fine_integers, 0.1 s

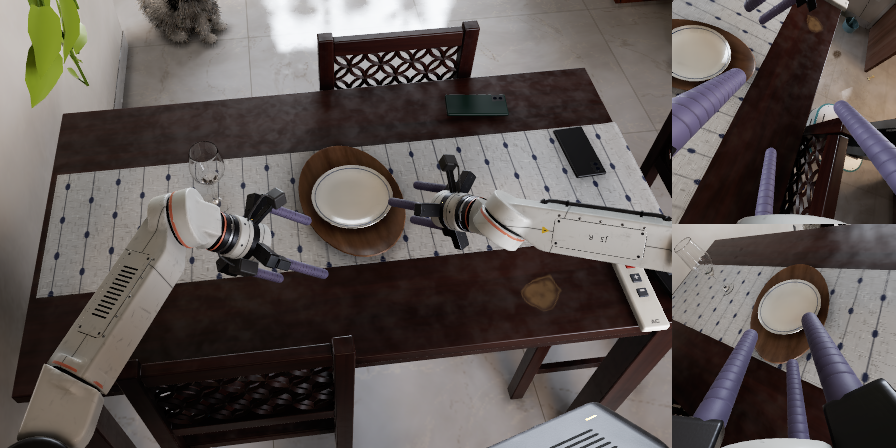R 733 5 150, 67 49 -56, 73 -58 36, 62. L 594 225 207, 11 -71 -69, -80 -47 36, 116. Camera -49 230 1161, 59 -6 -80, -12 -99 -1
73332,458,14968,-23096,-14030,-14294,6171,59380,22466,20749,21727,-10451,5792,11555

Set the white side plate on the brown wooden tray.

73017,293,16120,-23085,-14040,-14281,9193,59428,22455,20721,21735,-10454,5806,11555
